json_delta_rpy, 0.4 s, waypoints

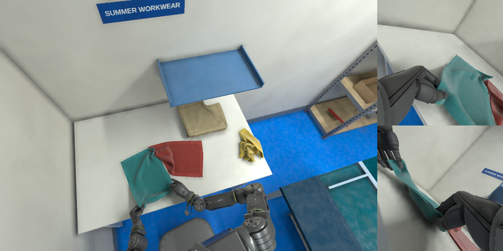R 421 -23 23, 59 33 -73, 64 36 68, 0, tips 14 31 105, 23 41 105, 4 41 106, -10 38 102, -23 75 92. L 399 159 49, 54 -72 -43, -65 -68 34, 0, tips 13 -34 105, 19 -45 107, 4 -43 108, -10 -38 102, -23 -40 92. Base. Camera 213 36 1214, 40 -25 -88, -43 -90 6

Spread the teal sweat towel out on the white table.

{"right": {"position": {"x": -7.0, "y": 4.9, "z": -0.5}, "thumb": {"thumb_x": 0.7, "thumb_y": 21.1, "thumb_z": -9.3}, "index": {"index_x": -6.8, "index_y": -11.2, "index_z": -5.5}, "middle": {"middle_x": -0.1, "middle_y": -5.9, "middle_z": -3.1}, "little": {"little_x": 0.0, "little_y": 0.3, "little_z": 0.2}}, "left": {"position": {"x": -1.6, "y": 4.9, "z": -0.4}, "rotation": {"roll": 0.0, "pitch": 0.0, "yaw": -0.2}, "thumb": {"thumb_x": 1.5, "thumb_y": -17.7, "thumb_z": -7.3}, "index": {"index_x": -2.6, "index_y": 13.9, "index_z": -5.8}, "middle": {"middle_x": -0.4, "middle_y": 8.2, "middle_z": -4.3}, "ring": {"ring_x": 0.0, "ring_y": -0.7, "ring_z": 0.0}, "little": {"little_x": 0.1, "little_y": -0.8, "little_z": 0.0}}}
